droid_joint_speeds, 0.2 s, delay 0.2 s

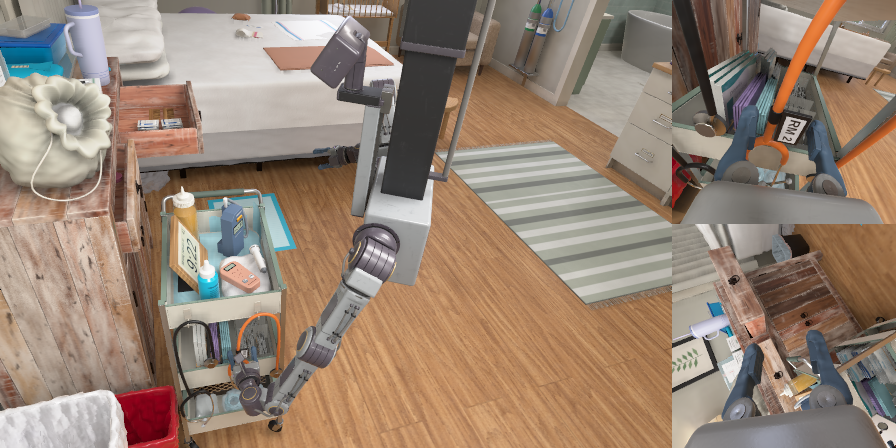R joints 158 41 -70 137 -73 24 10, 315 -455 875, 90 -17 -40, -40 8 -91, 48. L joints 22 28 98 23 -48 -68 -107, 371 229 565, 50 -85 -14, -86 -50 -3, 54. Torso joints 344. Base. Camera 22 1053 1736, 11 -79 -60, -98 -20 9

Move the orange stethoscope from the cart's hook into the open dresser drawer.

[0.00, 0.00, 0.00, 0.00, 0.00, 0.00, 0.00, 0.33, 0.00, 0.00, 0.00, 0.00, 0.00, 0.00, 0.00, 0.81, 0.000, 0.000, 0.000, 0.00]
